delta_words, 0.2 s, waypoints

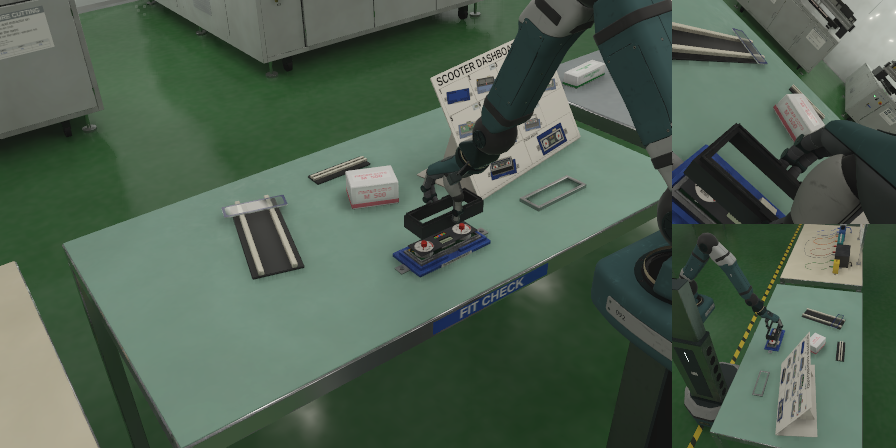R 165 767 1181, 1 100 0, -55 0 84, 53, tips 15 12 124, 24 80 125, 7 80 125. Base. Camera 871, -4 56 83, 100 7 0

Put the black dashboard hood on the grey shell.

R down 8 tipaway 0 close 15t500509499i499496499m500496499 B500500500
